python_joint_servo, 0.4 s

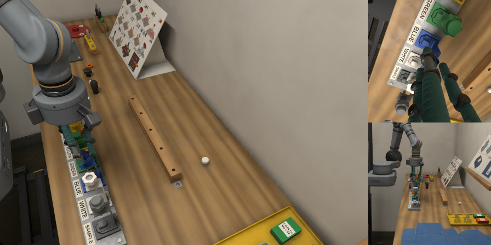R joints -61 105 7 134 -12 46 143, 311 -33 145, 0 0 -100, 34 94 0, 33. Torso joints 789. Base. Camera 318 -529 672, 36 63 -69, 89 -46 4
arm.servo_j([-1.064, 1.836, 0.114, 2.338, -0.206, 0.795, 2.504])
arm.gripper.move(0.033)
torso.move(0.789)
base.move(0.000, 0.000, 0.000)

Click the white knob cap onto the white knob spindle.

arm.servo_j([-1.011, 1.719, 0.134, 2.196, -0.250, 0.941, 2.528])
arm.gripper.move(0.050)
